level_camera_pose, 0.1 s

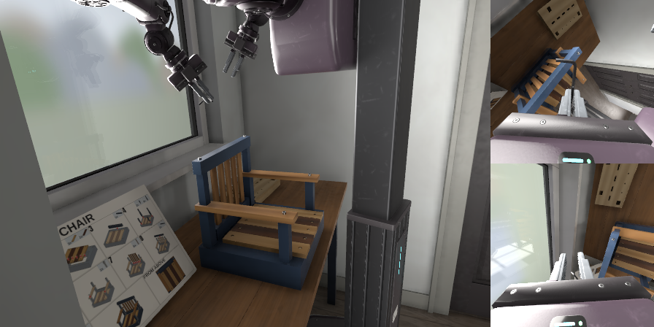R -53 -25 1079, -52 85 9, 83 53 -20, 22. L -119 52 915, 54 81 24, 78 -58 23, 4. Base. Camera 546, -2 29 96, 100 7 0
R487494520448585509583553480022 L470513479554581524578442523004 B500500500

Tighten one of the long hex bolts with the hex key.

R485494515443582501582557492022 L474507480559575530569434530000
